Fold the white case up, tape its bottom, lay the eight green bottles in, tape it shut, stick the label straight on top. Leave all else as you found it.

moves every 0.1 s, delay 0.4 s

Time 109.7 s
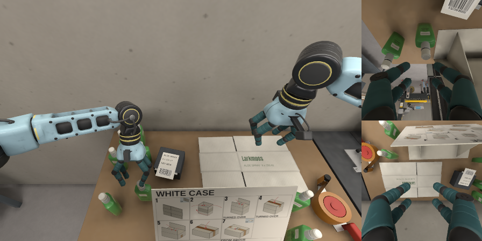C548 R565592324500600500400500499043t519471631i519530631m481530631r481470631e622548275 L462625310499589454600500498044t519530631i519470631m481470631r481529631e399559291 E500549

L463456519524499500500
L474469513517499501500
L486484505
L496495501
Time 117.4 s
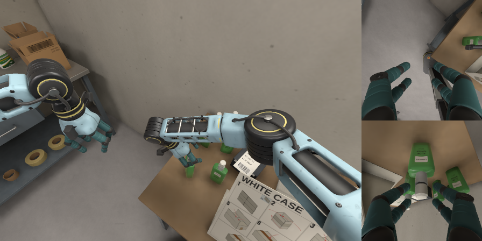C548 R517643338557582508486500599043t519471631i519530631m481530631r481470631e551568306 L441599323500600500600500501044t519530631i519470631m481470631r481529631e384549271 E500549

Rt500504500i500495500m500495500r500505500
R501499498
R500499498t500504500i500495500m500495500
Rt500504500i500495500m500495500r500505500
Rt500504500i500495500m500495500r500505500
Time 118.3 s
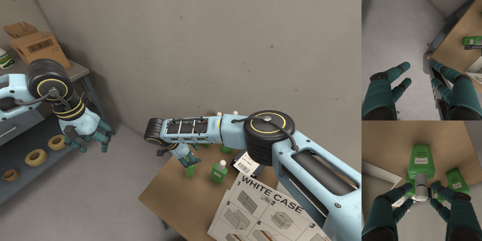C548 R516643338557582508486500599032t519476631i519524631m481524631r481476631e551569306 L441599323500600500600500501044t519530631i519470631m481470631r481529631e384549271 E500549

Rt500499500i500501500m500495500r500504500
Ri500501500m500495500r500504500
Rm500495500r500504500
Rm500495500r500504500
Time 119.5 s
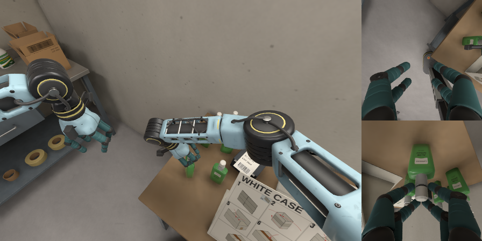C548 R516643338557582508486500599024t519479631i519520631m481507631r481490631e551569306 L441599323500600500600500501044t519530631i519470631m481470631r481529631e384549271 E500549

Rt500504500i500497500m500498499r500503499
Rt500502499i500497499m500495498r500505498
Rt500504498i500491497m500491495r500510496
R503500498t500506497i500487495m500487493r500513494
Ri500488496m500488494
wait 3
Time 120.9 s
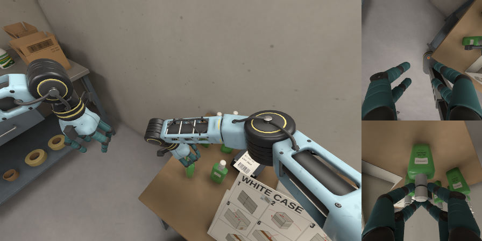C548 R517643337557582508486500599019t519482630i519517631m481504631r481494631e551568306 L441599323500600500600500501044t519530631i519470631m481470631r481529631e384549271 E500549

R508447501e515462508
R517435505500500500500e518444509
R529431509e526435505
R540435513e534440500
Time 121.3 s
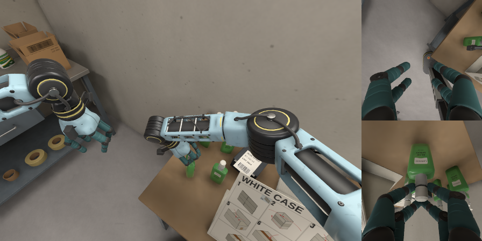C548 R517638337557582509485500599018t519482630i519516631m481504631r481494631e553565307 L441599323500600500600500501044t519530631i519470631m481470631r481529631e384549271 E500549

R551442516e541453496
R558450519e546465492
R565459521e549475489
R569468522e548483487
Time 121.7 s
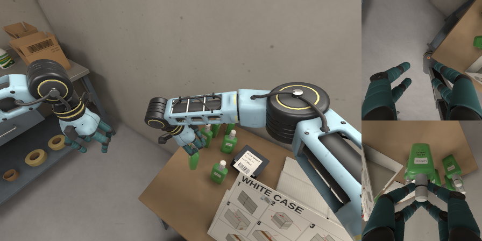C548 R523617340556582510485499599018t519482630i519516631m481504631r481494631e562545310 L441599323500600500600500501044t519530631i519470631m481470631r481529631e384549271 E500549

R572476523e546488485
R573484524e543494484
R574492525e539497483
R575498525e535502484
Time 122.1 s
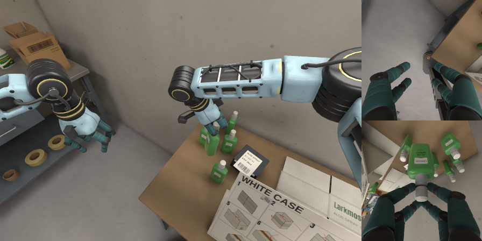C548 R542601347556582509485500599018t519482630i519516631m481504631r481494631e579534306 L441599323500600500600500501044t519530631i519470631m481470631r481529631e384548271 E500549

R575507525e530507486
R574515524e526515489
R571525523e521519491
R567533522t500519492i500468482e514521495
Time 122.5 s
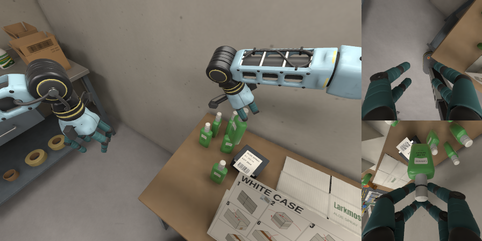C548 R567596355556582508485500599018t519482630i519516631m481504631r481494631e593533300 L440599323500600500600500501044t519530631i519470631m481470631r481529631e383549271 E500549

R560543520
R553552517
R542561513
R531564509
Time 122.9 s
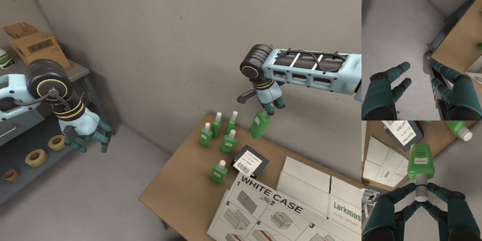C548 R591602364556582508486501599018t519482630i519516631m481504631r481494631e601538297 L440599323500600500600500501044t519530631i519470631m481470631r481529631e383549271 E500549

R518547505
R508524501
R501506499
hold
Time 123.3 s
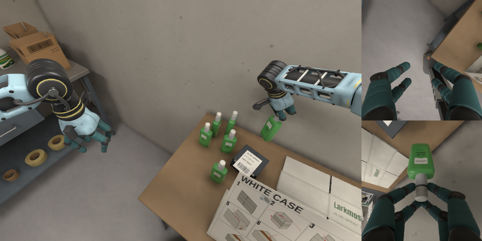C548 R609620370557582507486501599018t519482630i519516631m481504631r481494631e600549299 L440599323500600500600500501044t519530631i519470631m481470631r481529631e383549271 E500549

hold
hold
hold
R499500500
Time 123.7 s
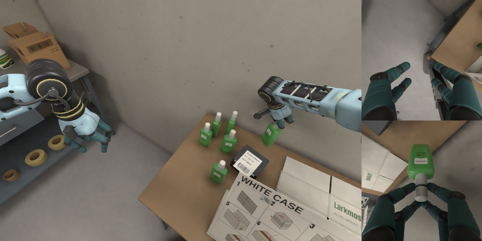C548 R612629371557582508486500599018t519482630i519516631m481504631r481494631e600553299 L440599322500600500600500501044t519530631i519470631m481470631r481529631e383549271 E500549

hold
hold
hold
R499513498
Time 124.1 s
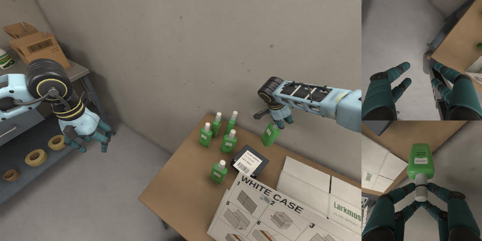C548 R612629371557582508485500599018t519482630i519516631m481504631r481494631e599553299 L440599323500600500600500501044t519530631i519470631m481470631r481529631e383549271 E500549

R499527498e488513505
R499534498
R500529498
R500520498
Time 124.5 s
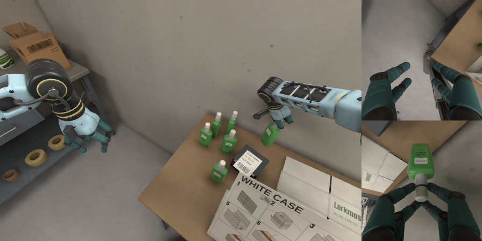C548 R612630372557582508485500599018t519482630i519516631m481504631r481494631e599553299 L440599323500600500600500501044t519530631i519470631m481470631r481529631e383549271 E500549

R500512498
R500506498
hold
R499500498
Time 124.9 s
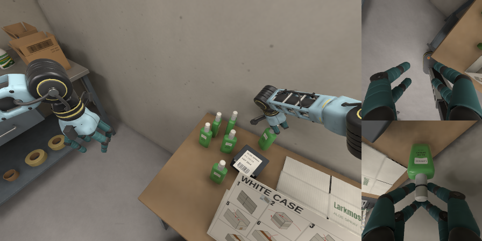C548 R612641372557582508486500599018t519482630i519516631m481504631r481494631e595559301 L440599323500600500600500501044t519530631i519470631m481470631r481529631e383549271 E500549

hold
hold
hold
hold
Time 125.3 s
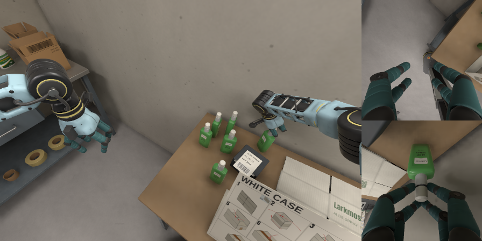C548 R612643372557582508485500599018t519482630i519516631m481504631r481494631e594560301 L440599323500600500600500501044t519530631i519470631m481470631r481529631e383549271 E500549

hold
hold
R500499498
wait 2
Rt500514495i500475487m500476485r500524485 L523499494499516501500t500499500i500501500m500501500
R500498498t500505499i500491497m500491496r500509496 L546499490497533501500t500494499i500509499m500509499r500492499
R500493498t500499500i500501500m500501500r500499500 L566499486495546501500t500496500i500504500m500503500r500497500
R501486499t500497500i500503500m500503500r500497500 L573498485495549501500t500492499i500511498m500511498r500489498
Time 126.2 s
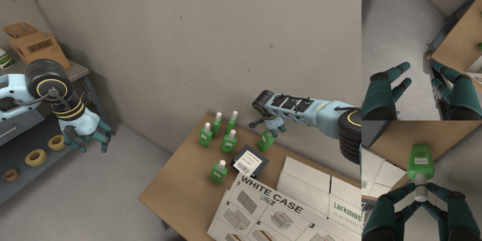C548 R612643371557582508485500599018t519482630i519516631m481504631r481494631e595560301 L440599323500600500600500501044t519530631i519470631m481470631r481529631e383549271 E500549

R499472499t500495500i500505500m500505500r500495500 L575498484495550500500t500500501i500499500m500499500r500501500
R497461496t500484500i500513500m500523500r500479500 L576498483494550499500t500502500
R496458489t500485500i500510500 L576498482493549498500t500503500r500504501
R498464479t500493501i500507500m500517500r500484500 L576498482493549497500
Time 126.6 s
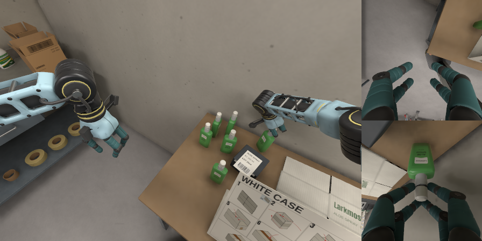C548 R611642371557582509485500599022t519480630i519518631m481506631r481492631e596559301 L459599319498600496591500458033t519525631i519476631m481476631r481524630e393549285 E500549

R500478469t500503500m500508499 L576498482493549496500
R500493461t500505500e524487480 L576499483493549496500e573499526
R500505456t500503500e523491479 L576499483493549495500e575499519
R500511454m500501500e522500479 L574499484492549494500e575499511
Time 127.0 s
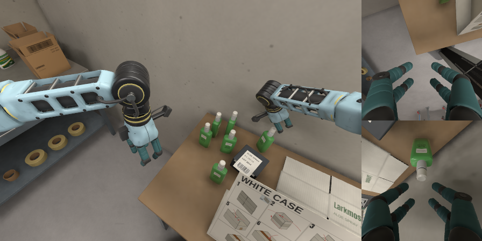C548 R610629369557582509485499599047t519465631i519529631m481526632r481473632e602551297 L484599314494599490552495415036t519526631i519474631m481475631r481526631e413549302 E500549

R499512453e523507476 L571498484492549493500e574502504
R499511455 L565498485492546493500
R498507468 L545499489495532495500
L522499494497517496500
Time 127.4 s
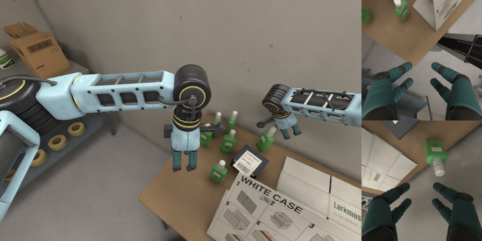C548 R610628355557582510485499599044t519470631i519530631m481530631r481470632e611548290 L510598309491599485495485401036t519526631i519474631m481474631r481526631e439549309 E500549

R498501494
hold
L498500500
hold
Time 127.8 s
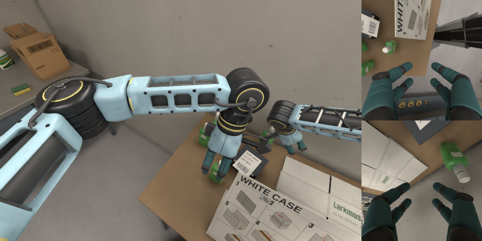C548 R610632344557582509485499599044t519470631i519530631m481530631r481470632e616550283 L528598305489598481454478414036t519526631i519474631m481474631r481526631e457550309 E500549

R501499498
B498495499
B495485497
B491474495
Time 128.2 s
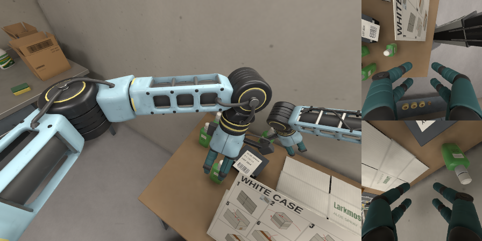C548 R610632344557582508485500599044t519470631i519530631m481530631r481470632e617550283 L528598305490598481453479414036t519526631i519474631m481474631r481526631e458550308 E500549

B488465493
L505499497501500501500 B485456492
B483449490
B481445489
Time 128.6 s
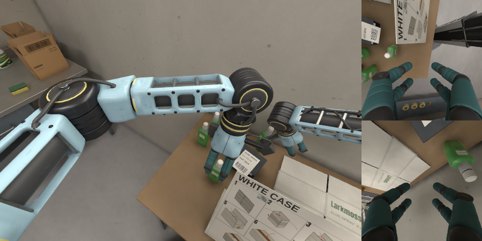C548 R611631343557582508485500599044t519470631i519530631m481530631r481470632e618550283 L529598305491598481453479414036t519526631i519474631m481474631r481526631e458550308 E500549

L500500499 B481444489
B481444489
B482446490
B483451490
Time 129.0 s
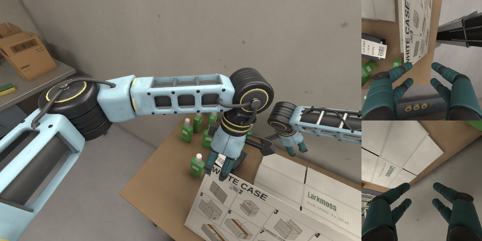C548 R610632343557582508485500599044t519470631i519530631m481530631r481470632e617550283 L528598305490598482453479414036t519526631i519474631m481474631r481526631e457550308 E500549

B485457492
B488466493
B492476495
B496487497
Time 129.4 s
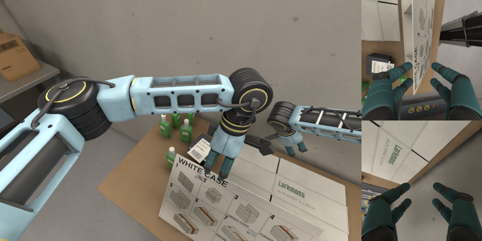C548 R610632344557582509485500599044t519470631i519530631m481530631r481470632e616550283 L528598305490598482453479414036t519526631i519474631m481474631r481526631e456550308 E500549

hold
hold
hold
hold
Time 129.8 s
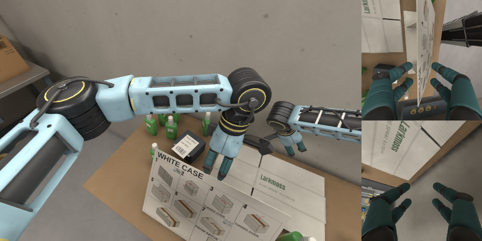C548 R609632344556582509485500599044t519470631i519530631m481530631r481470632e614550284 L527598305490598482453479414036t519526631i519474631m481474631r481526631e455550309 E500549

hold
L503517498
R499499499 L501531499
L499530499
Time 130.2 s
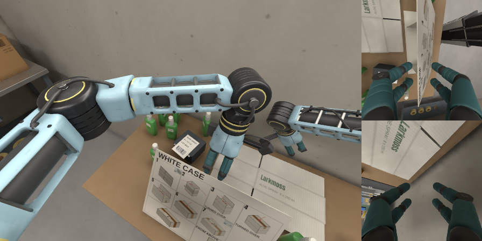C548 R610632343557582508485500599044t519470631i519530631m481530631r481470632e618550283 L528598305490598482453479414036t519526631i519474631m481474631r481526631e458550308 E500549

L498516499
hold
hold
hold
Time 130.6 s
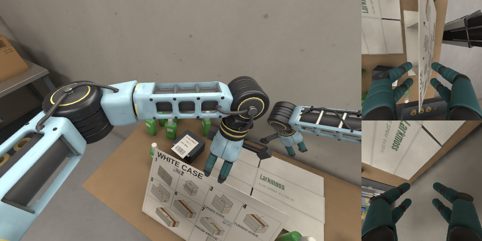C548 R610632344557582508485500599044t519470631i519530631m481530631r481470632e616550283 L528606305490598482453479414036t519526631i519474631m481474631r481526631e457553308 E500549

L498514497t500495500i500505500m500504500r500495500
L496527496
L495534495m500504500r500495500
L495530494t500496500i500505500m500504500r500495500
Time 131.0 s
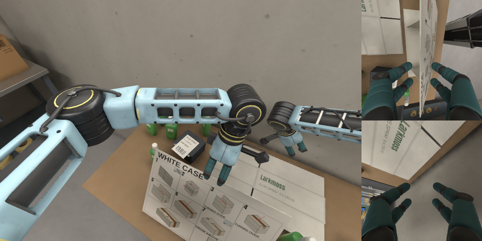C548 R610632344557582508485500599044t519470631i519530631m481530631r481470632e617550283 L529607305490598482453479414036t519526631i519474631m481474631r481526631e458554308 E500549

L496522495t500496500m500504500r500495500
L497515495t500496500i500504500m500504500r500495500
Lt500496500i500504500m500504500r500495500
Lt500496500i500504500m500504500r500495500
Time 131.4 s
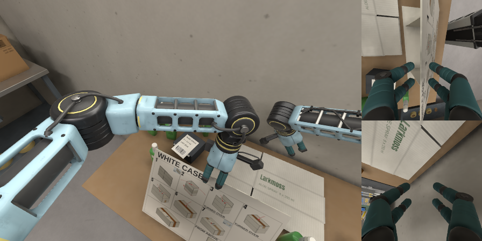C548 R610632344557582508485500599044t519470631i519530631m481530631r481470632e617550283 L528617304490598482453479414026t519521631i519479631m481479631r481520631e457558308 E500549

Lt500496500i500504500m500504500r500495500
Lt500496500i500504500m500504500r500495500
Lt500498500i500504500m500504500r500501500
Lt500501500i500504500m500504500
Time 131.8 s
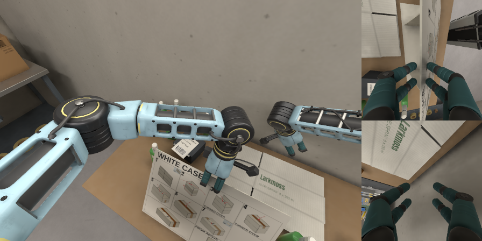C548 R610632344557582508485500599044t519470631i519530631m481530631r481470632e617550283 L527620303490598482453479414017t519516631i519483631m481483631r481515631e457560308 E500549

Li500504500m500504500
L499500499i500504500m500504500
Li500504500m500504500
L498499497i500504500m500504500
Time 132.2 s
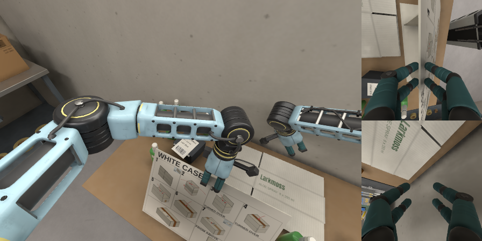C548 R610632344557582508485500599044t519470631i519530631m481530631r481470632e617550283 L527620303490598482453479414009t519513631i519489631m481488631r481514631e457560308 E500549

L495495492i500504500m500504500
L491489484t500496499i500505498m500504498r500494498
L485484474t500488495i500516491m500516492r500481492
L480481464t500481490i500526482m500525483r500471484
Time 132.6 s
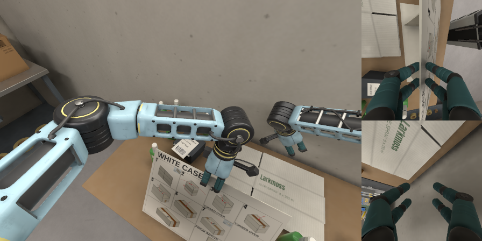C548 R610632344557582508485500599044t519470631i519530631m481530631r481470632e616550283 L527621303490598482453479414006t519514631i519492631m481492631r481515631e457560308 E500549

L476481458t500481490i500528480m500527481r500471483
L476481457t500483491r500473483
L479480462
L484475470
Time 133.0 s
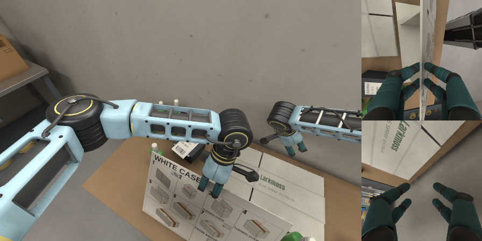C548 R610632344557582508485500599044t519470631i519530631m481530631r481470632e616550283 L523616296490598482453480414000t519510629i519496630m481496629r481510630e452558308 E500549

L490461482i500526482
L491448491499498501500
L476442501499492501500
L456444508500485501500e451470498
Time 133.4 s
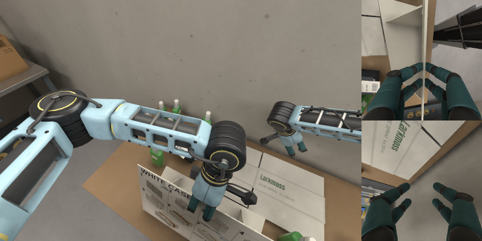C548 R610632344557582508485500599044t519470631i519530631m481530631r481470632e617550283 L517610283491598483453480414000t519510629i519497629m481497629r481510630e447556309 E500549

L439448515500475500500e429466490
L432451519500468500500e421469481
L430453523499464501500
L431455527499462501500
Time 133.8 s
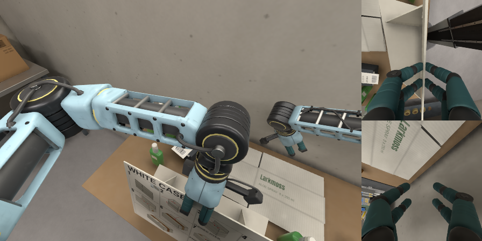C548 R610632344557582508485500599044t519470631i519530631m481530631r481470632e616550283 L509592282492598482460480411000t519510629i519497629m481497629r481510630e439548309 E500549

L432459531499462501500
L433463533499462501500
L432467536499462501500
L432471538500461501500e458499457
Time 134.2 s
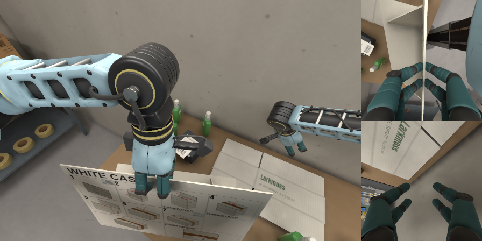C548 R610632344557582508485500599044t519470631i519530631m481530631r481470632e617550283 L487576290501598480497480402000t519510629i519497629m481497629r481510630e413540301 E500549

L433479540500460501500e467500461
L437487540500460502500e475501467
L442498541500460501500
L448508542500462501500
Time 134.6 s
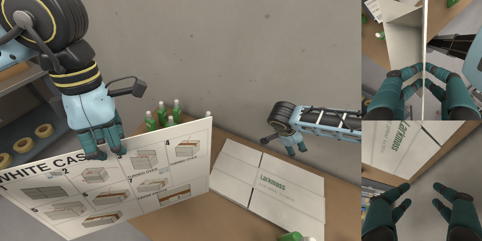C548 R610632344557582508485500599044t519470631i519530631m481530631r481470632e617550283 L464564302510598481541479411000t519510629i519497629m481497629r481510630e393539285 E500549

L456528542501471501500
L465546541501482501500
L480563535
L494573527501497501500
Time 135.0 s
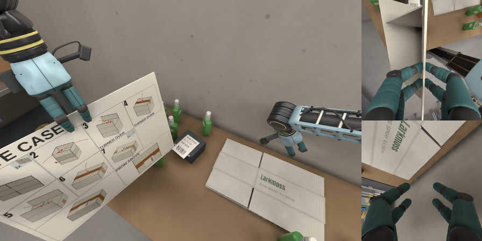C548 R610632344557582508485500599044t519470631i519530631m481530631r481470632e617550283 L444563317517598487577478440000t519510629i519497629m481497629r481510630e386541275 E500549

L507578518
L514576510e505518509
L513553504r500472482
hold
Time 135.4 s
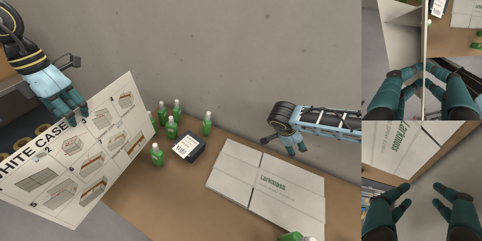C548 R611632344557582508485500599044t519470631i519530631m481530631r481470632e618550283 L436582330519598489585478453000t519510629i519497629m481497629r481510630e385547273 E500549

L502506499
hold
hold
hold
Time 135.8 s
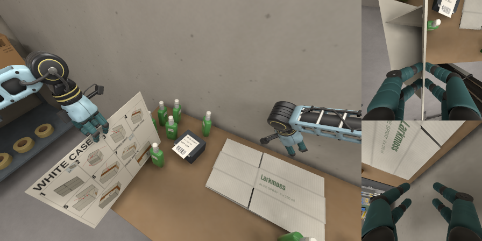C548 R610631344557582508485500599044t519470631i519530631m481530631r481470632e617550283 L439601332518598489586479453000t519510629i519497629m481497629r481510630e385551275 E500549

hold
L500499500
L500499500
hold
